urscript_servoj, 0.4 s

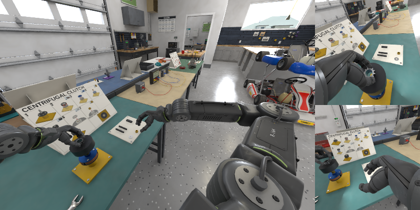R joints 90 96 -90 139 69 -35 86, 432 -231 202, 19 72 -67, 97 -26 0, 34, tips 12 16 105, 20 62 105, 5 62 105, -8 34 55, -18 33 50. L joints 80 33 -73 99 75 -59 51, 549 -5 181, -17 -40 -90, -92 39 0, 24, tips 11 -20 104, 21 -55 105, 5 -58 105, -8 -33 51, -17 -32 46. Torso joints 654. Base. Camera 121 -60 544, 63 -55 -55, -66 -75 0
servoj([1.5700, 1.6703, -1.5725, 2.4286, 1.2102, -0.6083, 1.4993]) # right
rq_move(148) # right
set_thumb([0.012, 0.016, 0.105]) # right
set_index([0.020, 0.062, 0.105]) # right
set_middle([0.005, 0.062, 0.105]) # right
set_ring([-0.008, 0.034, 0.055]) # right
set_little([-0.018, 0.033, 0.050]) # right
servoj([1.3978, 0.5841, -1.2714, 1.7301, 1.3025, -1.0372, 0.8837]) # left
rq_move(179) # left
set_thumb([0.011, -0.020, 0.104]) # left
set_index([0.021, -0.055, 0.105]) # left
set_middle([0.005, -0.058, 0.105]) # left
set_ring([-0.008, -0.033, 0.051]) # left
set_little([-0.017, -0.032, 0.046]) # left
set_torso([0.654])
set_base([0.000, 0.000, 0.0000])

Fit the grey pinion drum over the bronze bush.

servoj([1.5701, 1.6704, -1.5725, 2.4293, 1.2094, -0.6083, 1.5001]) # right
set_index([0.020, 0.063, 0.105]) # right
servoj([1.3892, 0.5657, -1.3080, 1.7305, 1.2447, -1.0565, 0.8959]) # left
rq_move(225) # left
set_thumb([0.016, -0.049, 0.093]) # left
set_index([0.018, -0.040, 0.100]) # left
set_middle([0.004, -0.042, 0.099]) # left
set_ring([-0.008, -0.034, 0.052]) # left
set_base([0.000, 0.000, -0.0002])
